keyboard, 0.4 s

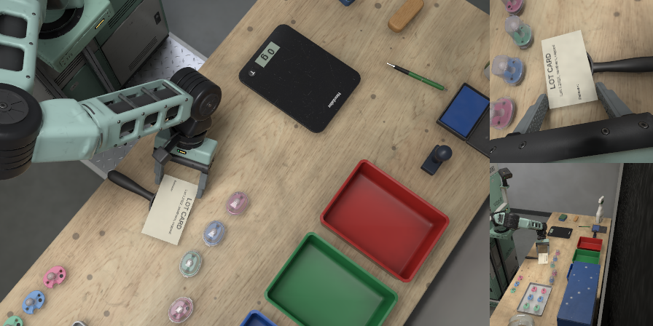R -128 1081 248, -19 82 -54, -95 0 33, 78. Camera 1102, 0 97 26, 100 0 0

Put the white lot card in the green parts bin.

> r9 x3
